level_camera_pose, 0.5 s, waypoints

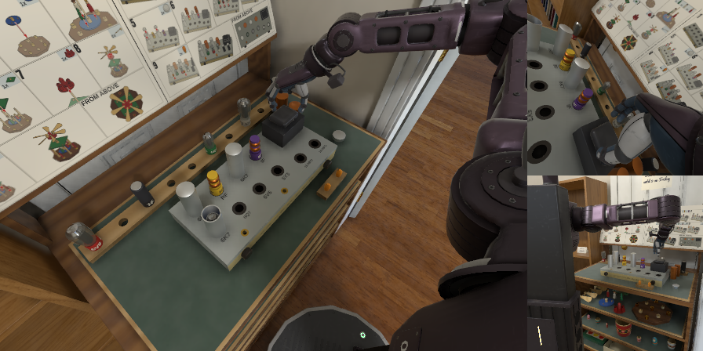R 55 442 501, 0 100 0, -98 0 18, 51, tips 13 8 104, 20 71 105, 5 71 105, -8 34 55, -18 33 50. Base. Camera 614, -1 83 56, 100 1 0
R514611375500600500402500518051t500500500i500500500m500500500r500500500l500500500 B500500500

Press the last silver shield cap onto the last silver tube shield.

R546629389499600500401499490051
